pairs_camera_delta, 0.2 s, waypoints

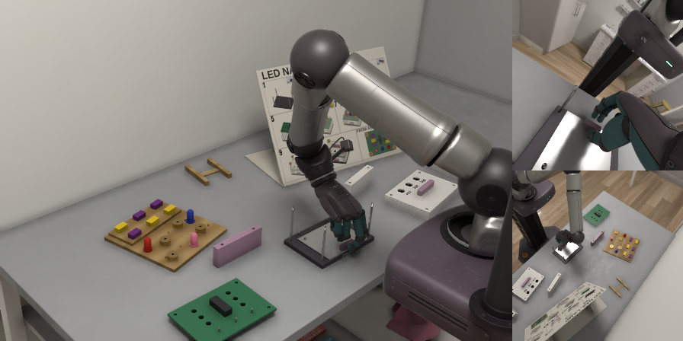R 198 150 1487, 5 89 45, 63 33 -70, 22, tips 15 29 124, 24 66 125, 6 65 125, -10 40 65, -22 39 59. Base. Camera 891, 3 -87 -49

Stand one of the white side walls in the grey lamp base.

position x=+8 y=-38 z=-14 rotation rx=-0.3 ry=-2.0 rz=-0.5 grip=+8 thumb thumb_x=+0 thumb_y=-4 thumb_z=+0 index index_x=+0 index_y=+3 index_z=+0 middle middle_x=+0 middle_y=+4 middle_z=+0 ring ring_x=+0 ring_y=+0 ring_z=+1 little little_x=+0 little_y=+0 little_z=+0 | base forward=+0 left=+0 turn_left=+0.0
